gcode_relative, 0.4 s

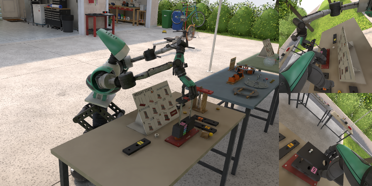R 667 -332 298, -1 0 -100, 89 -45 -1, 50, tips 14 14 124, 21 79 126, 4 78 126, -12 77 122, -28 75 109. L 564 -23 360, -4 0 -100, 5 100 0, 76, tips 15 -1 125, 21 -92 126, 4 -92 125, -13 -92 122, -28 -94 108. Base. Camera 579 -1895 907, -14 92 -37, 98 17 5

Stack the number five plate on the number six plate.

T1 G91 G1 X-0.3 Y-0.7 Z-57.7 A0.0 B0.0 C0.0 S34.9
T1 M100 (middle) -0.1 -0.9 -0.3
T2 G91 G1 X0.0 Y0.0 Z0.0 A0.0 B0.0 C0.0 S75.9
